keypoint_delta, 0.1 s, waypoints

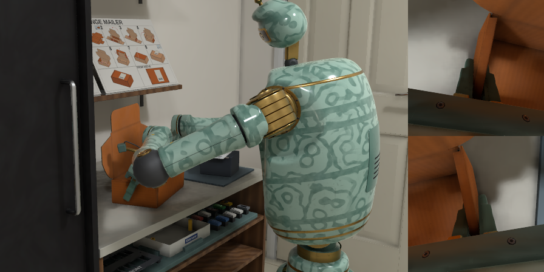R -154 519 1753, -41 90 14, 30 -1 95, 9. L -224 514 1535, -44 89 13, 30 1 95, 9. Base. Camera 544, 0 21 98, 100 -1 0

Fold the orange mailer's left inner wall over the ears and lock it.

R501505499496498505494498496 L500520501499500494501500502 B500500499
